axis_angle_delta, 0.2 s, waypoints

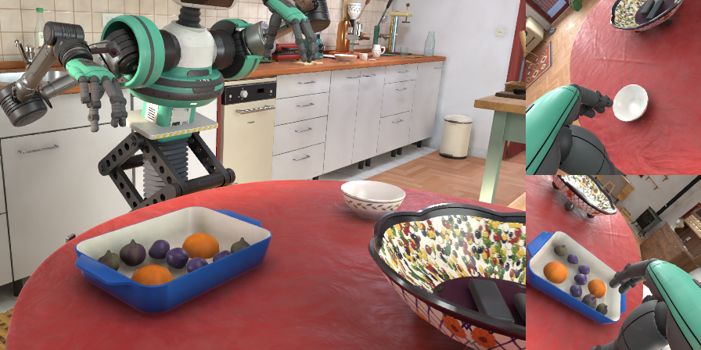R 390 -510 225, 27 -11 -96, 96 -6 28, 77, tips 15 2 125, 23 94 126, 6 94 125, -10 40 66, -22 39 59. L 489 -67 353, 0 0 -100, -100 0 0, 96, tips 15 12 123, 21 -106 124, 4 -106 125, -13 -107 122, -28 -104 102. Camera 1284 -1120 444, -60 75 -29, 77 64 5

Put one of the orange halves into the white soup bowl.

right position: 3.1 -1.2 -3.7; rotation: -0.14 -0.90 -0.41 9.9; gripper: 7.2; thumb: 0.0 0.5 0.0; index: 0.0 -0.2 0.0; middle: 0.0 -0.3 0.0; ring: 0.0 0.0 -0.1; little: 0.0 0.0 -0.1
left position: 0.0 1.4 0.5; rotation: -0.02 0.50 -0.87 0.1
